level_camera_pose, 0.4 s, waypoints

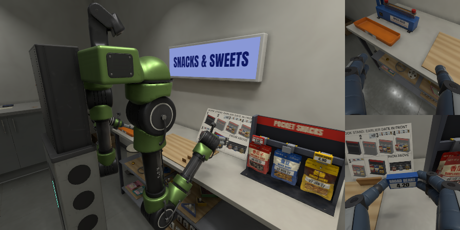R 267 387 892, 69 33 64, 68 0 -73, 51, tips 0 -34 145, 12 34 146, -12 34 147. L -362 431 1213, 25 57 78, 95 0 -30, 126, tips 0 75 145, 12 -74 147, -12 -74 147. Base. Camera 591, 0 26 96, 100 1 0
R567597473569533564568500427051t500500500i500500500m500500500 L410608553525557578595500470126t500500500i500500500m500500500 B500500500

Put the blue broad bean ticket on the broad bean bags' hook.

R593582446570532564567500426036t500511498i500491498m500491498
